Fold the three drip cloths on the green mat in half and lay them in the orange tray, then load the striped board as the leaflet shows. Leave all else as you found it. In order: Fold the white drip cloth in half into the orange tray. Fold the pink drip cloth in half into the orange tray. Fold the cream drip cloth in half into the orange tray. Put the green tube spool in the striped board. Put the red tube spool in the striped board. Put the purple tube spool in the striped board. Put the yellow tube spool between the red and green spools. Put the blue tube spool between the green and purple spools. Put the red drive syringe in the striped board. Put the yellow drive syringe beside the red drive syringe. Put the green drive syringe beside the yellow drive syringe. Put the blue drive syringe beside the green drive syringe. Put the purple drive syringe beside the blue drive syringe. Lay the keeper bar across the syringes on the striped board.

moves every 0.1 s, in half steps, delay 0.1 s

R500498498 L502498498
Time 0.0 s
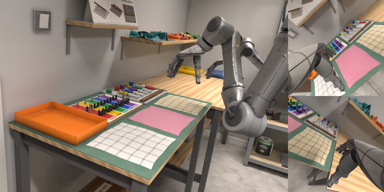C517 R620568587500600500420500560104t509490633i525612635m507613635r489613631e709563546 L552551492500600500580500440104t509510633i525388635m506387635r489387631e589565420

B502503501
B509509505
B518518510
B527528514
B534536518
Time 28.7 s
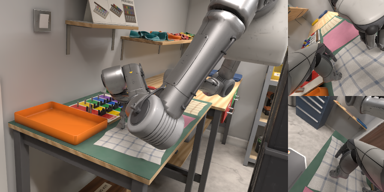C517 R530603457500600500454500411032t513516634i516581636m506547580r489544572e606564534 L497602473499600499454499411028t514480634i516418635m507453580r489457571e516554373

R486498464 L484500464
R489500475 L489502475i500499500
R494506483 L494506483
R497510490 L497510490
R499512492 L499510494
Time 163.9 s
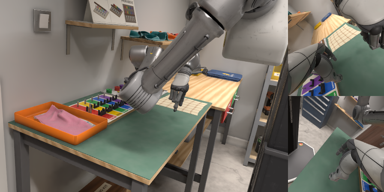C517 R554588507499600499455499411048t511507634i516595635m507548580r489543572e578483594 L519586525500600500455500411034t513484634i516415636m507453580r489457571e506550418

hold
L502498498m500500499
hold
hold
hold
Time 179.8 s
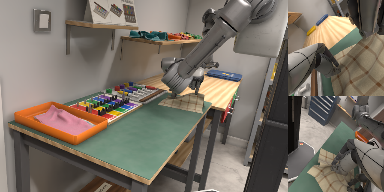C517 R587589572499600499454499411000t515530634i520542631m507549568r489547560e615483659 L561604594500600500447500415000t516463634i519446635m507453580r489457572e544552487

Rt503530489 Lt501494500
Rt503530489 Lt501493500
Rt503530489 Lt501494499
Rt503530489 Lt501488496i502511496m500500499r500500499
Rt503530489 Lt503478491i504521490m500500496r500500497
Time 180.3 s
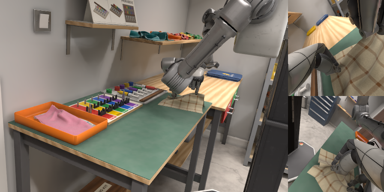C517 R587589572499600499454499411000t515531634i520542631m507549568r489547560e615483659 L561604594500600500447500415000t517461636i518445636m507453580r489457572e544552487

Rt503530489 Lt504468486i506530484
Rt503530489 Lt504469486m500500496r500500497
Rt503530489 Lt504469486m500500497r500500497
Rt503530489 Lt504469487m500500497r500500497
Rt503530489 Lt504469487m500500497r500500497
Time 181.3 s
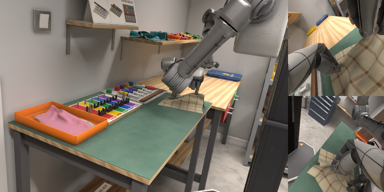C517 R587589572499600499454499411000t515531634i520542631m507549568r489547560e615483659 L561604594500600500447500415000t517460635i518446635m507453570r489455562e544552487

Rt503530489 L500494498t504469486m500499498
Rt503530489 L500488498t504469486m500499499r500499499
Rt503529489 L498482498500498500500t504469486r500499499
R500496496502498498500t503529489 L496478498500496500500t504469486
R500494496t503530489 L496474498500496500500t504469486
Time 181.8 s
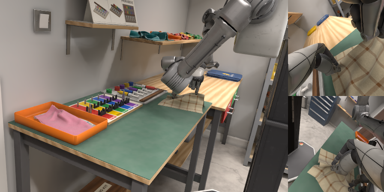C517 R587589572499600499454499411000t515530634i520542631m507549568r489547560e615483659 L561602594500600500448500414000t517460635i518446635m507452568r489454560e543552487

R500492496t503530489 L496470498500496500500t504469486
R500490496t503530489 L494466495500496500500t504469486
R500490496t503529489 L493462493500494500500t504469486
R500488496t503529489 L493460493500494500500t504469486
R500484496t503530489 L493456491500494500500t504469486
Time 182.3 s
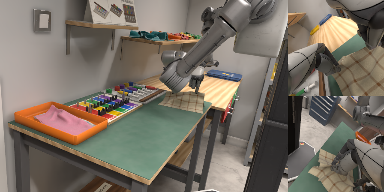C517 R586587572500600500455500411000t515530634i520542631m507549568r489547560e613481658 L559594594500600500452500412000t517460635i518446635m507452568r489454560e542551486

R499476494502500500500t503530489 L493452489t504469486
R495468489t503530489 L491448487t504469486
R492460485t503529489 L488446485t504469486
R490456485t503529489e473456491 L486444480t504470486e466478494
R490454481t503529489 L484448476t504470486e465476490
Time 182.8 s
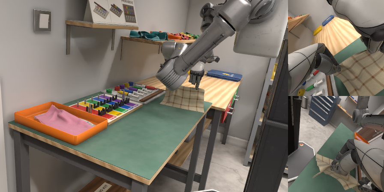C517 R585580570500600500455500411000t515530634i520542631m507549568r489547560e610475658 L557581591500600500454500411000t517460635i518446635m507452568r489454560e537549485

R488458479t503530489 L485452474t504470486e469478487
R485462474t503530489 L481458472t504469487
R483466468t503529489 L481462468t504469487
R482468464t503529489 L480464462t504469487
R482470460t503529489 L480466460t504469487
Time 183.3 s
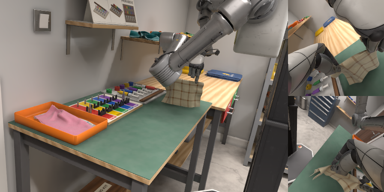C517 R581570564500600500455500411000t515531634i520542631m507549568r489547560e602466654 L552570584500600500454500411000t517460635i518446635m507452568r489454560e530544480

R480472458t503530489 L480470458t504469486
R479474455500500500500t503530489 L480474458t504470486
R481476456t503529489 L480476458t504470486
R480478458t503529489 L482480460t504470486
R482482460t503529489 L482484462t504469487
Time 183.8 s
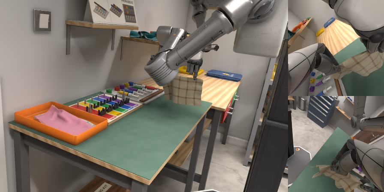C517 R576564554501600500455501411000t515531634i520542631m507549568r489547560e590462647 L546563574500600501454500411000t517460635i518446635m507452568r489454560e525541471

R486486464t503529489e461488468 L486488466t504469487
R489488471t503529489e471490475 L487488472t504469487
R490490477t503530489 L490492477t504469487
R496494485t503530489 L498494486t504470486
Rt503529489 Lt504470486
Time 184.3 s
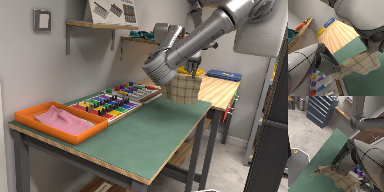C517 R572561546500600500455501411000t515531634i520542631m507549568r489547560e581459640 L543561567500600500454500411000t517459635i518446635m507452568r489454560e523539464

R502498498t503529489 L500498500t504470486
Rt503529489 Lt504470487
Rt503530489 Lt504469487
Rt503530489 Lt504469487
Rt503529489 Lt504469487
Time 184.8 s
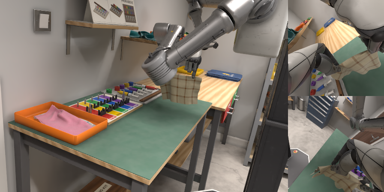C517 R572561546500600500455500411000t515531634i520542631m507549568r489547560e580459639 L543561567500600500454500411000t517460635i518446635m507452568r489454560e523539464

Rt503529489 Lt504470486
Rt503529489 Lt504470486
Rt503530489 Lt504470486
Rt503530489 Lt504470487 B500503500
Rt503529489 Lt504469487 B500512500
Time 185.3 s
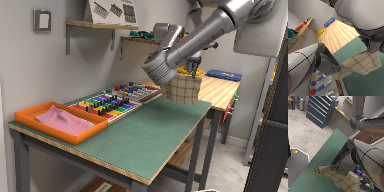C517 R572561546500600500455500411000t515531634i520542631m507549568r489547560e580459639 L543561567500600500454500411000t517460635i518446635m507452568r489454560e523539464

Rt503529489 Lt504469487 B500525500
Rt503529489 Lt504469487 B500538500
Rt503530489 Lt504470486 B500549501
Rt503530489 Lt504470486 B500558501
Rt503529489 Lt504470486 B500564500
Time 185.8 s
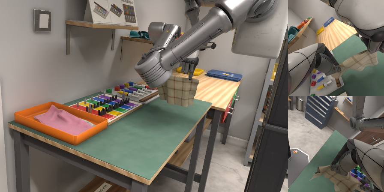C517 R564561531500600500455500411000t515531634i520542631m507549568r489547560e573459626 L535561551500600500454500411000t517460635i518446635m507452568r489454560e516539450

Rt503529489 Lt504469487 B500568500
Rt503529489 Lt504469487 B500569501
Rt503530489 Lt504469487 B500567501
Rt503530489 Lt504470486 B500563500
Rt503529489 Lt504470486 B500557500
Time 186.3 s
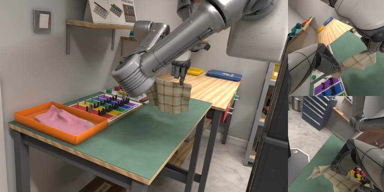C517 R548561500500600500455500411000t515531634i520542631m507549568r489547560e558459597 L519561520500600500454500411000t517460635i518446635m507452568r489454560e501539421

Rt503529489 Lt504470486 B500548501
Rt503529489 Lt504469487 B500537501
Rt503530489 Lt504469487 B500524500
Rt503530489 Lt504469487 B500511500
Rt503529489 Lt504470486
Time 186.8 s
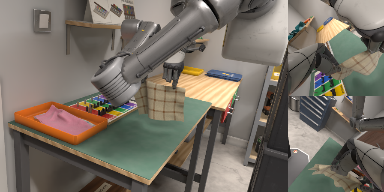C517 R539561482500600501455501411000t515531634i520542631m507549568r489547560e548459577 L510561502500600501454501411000t517460635i518446635m507452568r489454560e491539401

Rt503529489 Lt504470486
Rt503529489 Lt504470486
Rt503530489 Lt504469487
Rt503530489 Lt504469487
Rt503529489 Lt504469487
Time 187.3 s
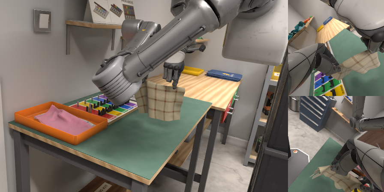C517 R539561483500600500455500411000t515531634i520542631m507549568r489547560e547459576 L510561503500600500454500411000t517460635i518446635m507452568r489454560e490539400

Rt503529489 Lt504470486
Rt503529489 Lt504470486
Rt503530489 Lt504470486
Rt503530489 Lt504469487
Rt503529489 Lt504469487
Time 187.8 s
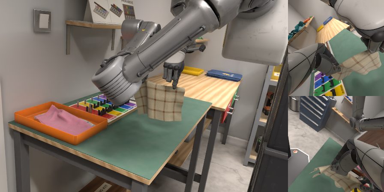C517 R539561483500600500455500411000t515531634i520542631m507549568r489547560e547459576 L510561503500600500454500411000t517460635i518446635m507452568r489454560e490539400

Rt503529489 Lt504469487
R497498492t503529489 L497498492t504470486
R490496483t503530489 L490496483t504470486
R479494470t503530489 L479494470t504470486
R470494461t503529489 L470494461t504469487
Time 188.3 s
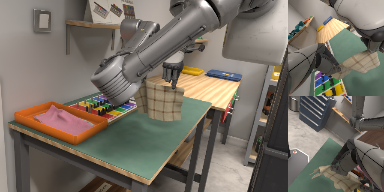C517 R538560481500600500455500411000t515531634i520542631m507549568r489547560e546459575 L509560501500600500454500411000t517460635i518446635m507452568r489454560e490539398

R461494455t503529489 L461494455t504469487
R455492451t503529489 L455492453t504469487
R449490450t503530489 L451490452t504470486
R445488452t503530489e463482448 L445490452t504470486
R441488453t503529489e466478446 L439490453t504470486
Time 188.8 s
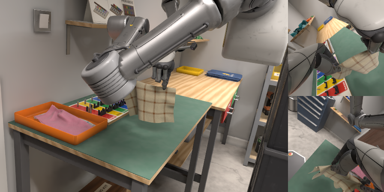C517 R526559469501600501455501411000t515531634i520542631m507549568r489547560e536457563 L497559490500600501454501411000t517460635i518446635m507452568r489454560e487534387

R436490457t503529489 L434490457t504469487
R432490460500502502500t503529489 L432488462t504469487
R431490468t503529489 L431488468t504469487
R432488475t503529489 L432488475500498502500t504470486
R433490483500500504500t503529489 L434490481501498506500t504470486e491484491
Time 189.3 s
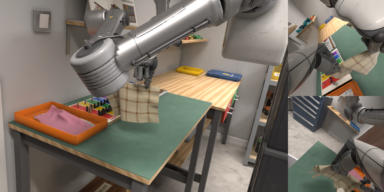C517 R509556459501600501455501411000t515531634i520542631m507549568r489547560e528451550 L479556480500600501454501411000t517460635i518446635m507452568r489454560e483527376

R431488490501500506500t503529489 L431490490503500510500t504470486
R424488500501500508500t503529489 L424490500504500515500t504470487
R416488511503500508500t503529489 L416488511506500517500t504469487
R411490520503500508500t503529489 L413490519508500517500t504469487
R412492529503500508500t503529489 L415492527508500517500t504470487
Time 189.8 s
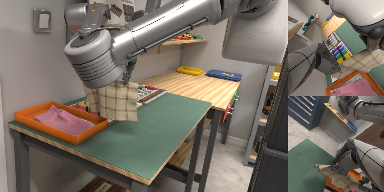C517 R488554459496600503455501411000t515531634i520542631m507549568r489547560e525447543 L459554479491599505454500411000t517460635i518446635m507452568r489454560e480522376

R418494533503502508500t503529489 L420494532508500517500t504470486
R429496539t503529489 L431496539507500513500t504470486
R439498542501500506500t503529489 L441498540503500508500t504470486
R447502541t503529489 L449502541501498506500t504470487
R453506539t503529489 L455506541t504470487
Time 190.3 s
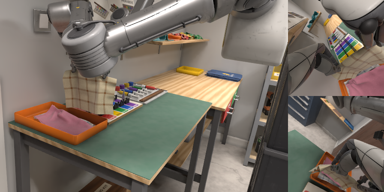C517 R468554468491599505455500411000t515531634i520542631m507549568r489547560e525447541 L439554488481598510454500411000t517460635i518446635m507452568r489454560e476518386

R460510536t503529490 L462510538t504470487
R464512532t503529490 L466510533t504470487
R471510527t503529489 L473508527t504470487
R478506522t503529489 L480506522t504470487
R488504515t503529489 L488504515t504470487
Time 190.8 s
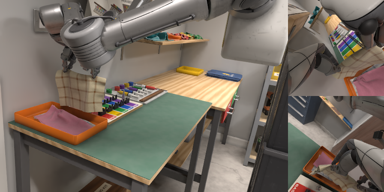C517 R458556476491599505455500411000t515531634i520542631m507549568r489547560e524451541 L429556496481598510455500411000t517460635i518446635m507452568r489454560e474516398

Rt503529489 Lt504470487
Rt503529489 L504498502t504470487
Rt503529489 Lt504470487
Rt503529489 Lt504470487
Rt503529489 Lt504470487
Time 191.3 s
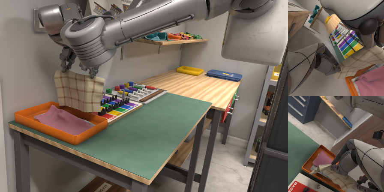C517 R457557477490599505455500411000t515531634i520542631m507549568r489547560e524452542 L428557497480597510455500411000t517460635i518446635m507452568r489454560e473515400

Rt503529489 L504498502t504470487
R504498502t503529489 L504496504t504470487
Rt503529489 L504496504t504470487
R504498502t503529489 Lt504470487
R504498502t503529489 Lt504470487
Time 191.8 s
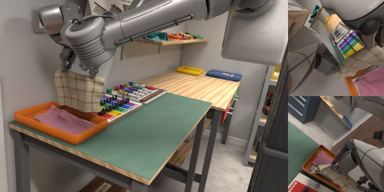C517 R457557477490599505455500411000t515531634i520542631m507549568r489547560e524452542 L428557498480597510455500411000t517460635i518446635m507452568r489454560e473515401

Rt503529489 Lt504470487
Rt503529489 Lt504470487
R504502500t503529489 L504502500t504470487
R502510502t503529489 L504510500t504470487
R502518502t503529489 L502518502502502500500t504470487
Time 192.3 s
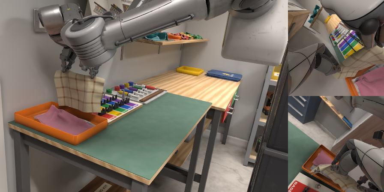C517 R457558477490599505455500411000t515531634i520542631m507549568r489547560e524452542 L428557498480597510455500411000t517460635i518446635m507452568r489454560e473515401

R500524502t503529489 L500524502t504470487
R502526502500500500500t503529489 L500526500t504470487
R502528500t503529489 L502528498t504470487
R498526496t503529489 L499526494t504470487
R495524487t503529489 L495524487t504470487
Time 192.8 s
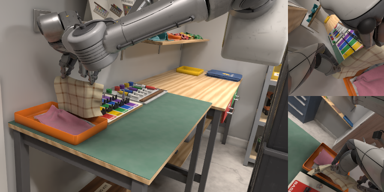C517 R456564478491599505455500411000t515531634i520542631m507549568r489547560e523458542 L427565498480597511454501411000t517460635i518446635m507452568r489454560e475518402

R491522475t503529489 L491522475t504470487
R484522464t503529489 L484522464t504470487
R480522458t503529489 L480522458t504470487
R480522458t503529489 L480522458t504470487
R482520460t503529489 L482520460t504470487
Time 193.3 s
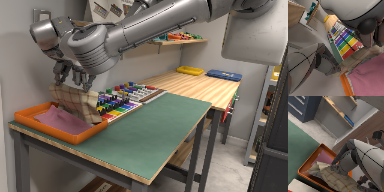C517 R452571470491599505455500411000t515531634i520542631m507549568r489547560e520465534 L423571490480597511454501411000t517460635i518446635m507452568r489454560e476520398

R484518462t503529489 L484518462t504470487
R484516464t503529489 L484518462t504470487
R484516464t503529489 L484516462t504470487
R484514464t503529489 L484514464t504470487
R486512464t503529489 L486512464t504470487
